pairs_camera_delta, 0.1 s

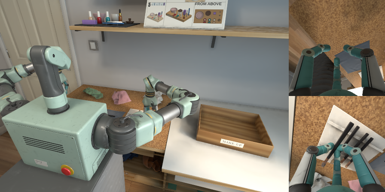R 34 128 1056, -1 88 47, -96 -15 25, 5, tips 0 -17 147, 6 4 146, -6 4 145. L -542 -12 1055, 0 88 48, 26 -46 85, 40, tips 0 28 147, 24 -14 146, -24 -14 146. Base. Camera 666, 1 -88 -47

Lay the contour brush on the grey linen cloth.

R: position x=-9 y=-7 z=-2 rotation rx=+0.0 ry=-6.2 rz=-3.3 grip=-5 thumb thumb_x=+0 thumb_y=+11 thumb_z=-6 index index_x=-11 index_y=-8 index_z=-8 middle middle_x=+12 middle_y=-8 middle_z=-8 | L: thumb thumb_x=+0 thumb_y=+0 thumb_z=+1 index index_x=+0 index_y=+0 index_z=+0 middle middle_x=+0 middle_y=+0 middle_z=+0
